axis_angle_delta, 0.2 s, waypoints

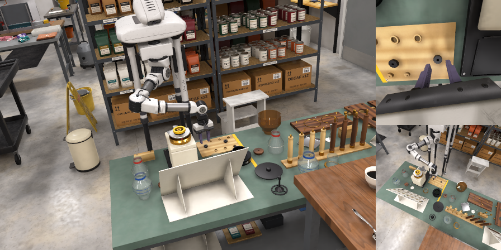R 597 160 58, -1 0 -100, 17 -99 0, 36. Base. Camera 2274 -205 1117, -87 14 -48, 23 97 -12

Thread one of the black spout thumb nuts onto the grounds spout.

position: 0.2 0.1 -1.0
base: 0.0 0.0 0.0
